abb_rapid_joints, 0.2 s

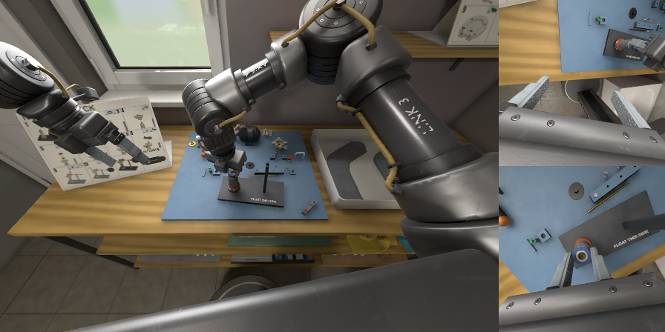R joints 114 -6 -114 102 -69 9 46, 488 -11 954, 20 -11 -97, -51 -86 0, 31. L joints 130 48 -112 120 -65 33 -32, 450 245 1097, 0 -31 -95, -34 -89 29, 110. Torso joints 708. Base. Head -9 50. Camera 127 -12 1400, 64 -11 -76, -16 -99 0
T_ROB_R: MoveAbsJ [113.7,-6.0,-113.9,101.5,-69.4,8.8,46.1], vmax, fine, tool0;
T_ROB_R: g_MoveTo 30.7;
T_ROB_L: MoveAbsJ [130.4,47.8,-111.9,119.6,-65.4,32.6,-32.2], vmax, fine, tool0;
T_ROB_L: g_MoveTo 110.0;
Set_torso [707.9];
Set_base [0.0,0.0,0.0];
Set_head [-9.3,49.6];

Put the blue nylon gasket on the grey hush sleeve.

T_ROB_R: MoveAbsJ [113.0,-6.2,-114.3,101.3,-69.2,8.1,46.1], vmax, fine, tool0;
T_ROB_R: g_MoveTo 26.7;
Set_base [0.2,0.0,0.0];
